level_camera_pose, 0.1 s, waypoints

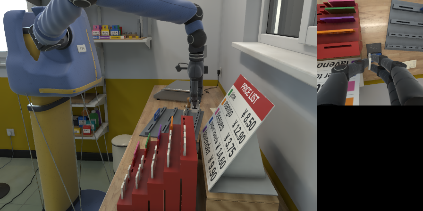R 157 325 1107, 1 100 8, 22 -8 97, 0, tips 0 -13 176, 15 10 177, -15 9 178. Base. Camera 586, 0 30 95, 100 1 0
R539581527501600508522492597000t500500500i500500500m500500500 B500500500

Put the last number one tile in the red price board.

R538578520503600507544492590000t500525487i500482491m500478489
